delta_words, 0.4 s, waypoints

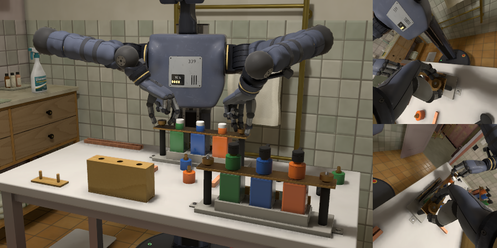R -75 300 1283, 0 100 0, 99 0 -13, 35, tips 15 21 124, 24 72 126, 7 72 125, -10 40 63, -22 39 58. L 165 301 1181, 1 100 0, 36 0 -93, 35, tips 15 -21 124, 24 -72 125, 6 -71 125, -10 -40 62, -22 -39 58. Base. Camera 1277, 0 24 97, 100 0 0

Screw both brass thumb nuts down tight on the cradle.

R down 1 away 1 ccw 44 open 1t500500500i500500500m500501500r500500503l500500501 L right 1 away 1 ccw 46 close 1t500500500i500500500m500500500r500500503l500500501 B500500500
